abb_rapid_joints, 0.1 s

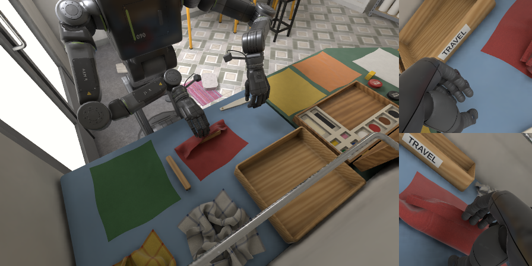R joints 55 19 -92 117 -10 -95 89, 428 15 36, 41 2 -91, 91 5 41, 58, tips 15 11 124, 21 83 125, 4 83 125, -13 84 122, -28 86 109. L joints 51 58 -52 120 52 -75 39, 452 232 92, -9 2 -100, -96 25 9, 18, tips 15 -30 124, 21 -63 125, 4 -63 125, -12 -63 122, -28 -66 109. Torso joints 266. Base. Camera 824 -219 663, -50 28 -82, 52 85 -2
T_ROB_R: MoveAbsJ [55.3,19.4,-92.1,116.7,-10.0,-94.9,89.1], vmax, fine, tool0;
T_ROB_R: g_MoveTo 57.7;
T_ROB_R: Set_thumb [14.7,10.5,124.2];
T_ROB_R: Set_index [21.1,83.0,125.3];
T_ROB_R: Set_middle [3.7,83.5,125.1];
T_ROB_R: Set_ring [-12.9,83.8,121.6];
T_ROB_R: Set_little [-27.7,86.1,109.4];
T_ROB_L: MoveAbsJ [51.3,58.1,-52.0,119.5,52.3,-75.0,39.0], vmax, fine, tool0;
T_ROB_L: g_MoveTo 17.9;
T_ROB_L: Set_thumb [15.0,-30.3,124.1];
T_ROB_L: Set_index [21.1,-63.1,125.2];
T_ROB_L: Set_middle [3.8,-63.4,125.2];
T_ROB_L: Set_ring [-12.1,-63.4,121.6];
T_ROB_L: Set_little [-27.7,-66.0,109.2];
Set_torso [266.4];
Set_base [0.0,0.0,0.0];

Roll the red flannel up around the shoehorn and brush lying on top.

T_ROB_R: MoveAbsJ [56.2,19.3,-91.3,114.5,-8.6,-92.6,88.8], vmax, fine, tool0;
T_ROB_R: g_MoveTo 57.6;
T_ROB_R: Set_thumb [14.7,10.6,124.2];
T_ROB_R: Set_index [21.1,83.1,125.3];
T_ROB_R: Set_middle [3.7,83.6,125.1];
T_ROB_R: Set_ring [-12.8,84.0,121.7];
T_ROB_R: Set_little [-27.6,86.1,109.4];
T_ROB_L: MoveAbsJ [51.2,58.1,-52.0,119.5,52.3,-74.9,38.9], vmax, fine, tool0;
T_ROB_L: g_MoveTo 18.2;
T_ROB_L: Set_thumb [15.0,-30.4,124.1];
T_ROB_L: Set_middle [3.8,-63.6,124.8];
T_ROB_L: Set_ring [-12.0,-63.4,121.5];
T_ROB_L: Set_little [-27.9,-66.3,108.7];
Set_base [0.2,-0.2,0.0];
